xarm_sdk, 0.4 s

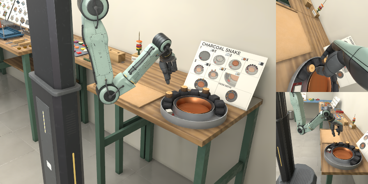R 485 -65 160, 14 -17 -98, 76 65 -1, 23, tips 19 27 149, 20 85 150, 8 52 90, -13 49 80. Base. Camera -647 -1196 836, 57 70 -43, 78 -63 3
arm.set_servo_cartesian([485.1, -64.6, 159.6, -179.5, 12.8, 130.4])
arm.set_gripper_position(169)
arm.move_thumb(19.3, 26.9, 148.6)
arm.move_index(19.9, 85.5, 150.3)
arm.move_middle(8.3, 52.4, 89.7)
arm.move_ring(-13.3, 48.7, 79.5)
base.move(0.0, 0.0, 0.0)

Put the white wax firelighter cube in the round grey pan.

arm.set_servo_cartesian([519.2, -26.9, 159.0, -180.2, 8.7, 113.6])
arm.set_gripper_position(166)
arm.move_thumb(19.5, 26.9, 148.6)
arm.move_index(19.9, 85.0, 150.3)
arm.move_middle(8.3, 52.3, 89.8)
arm.move_ring(-13.3, 48.7, 78.9)
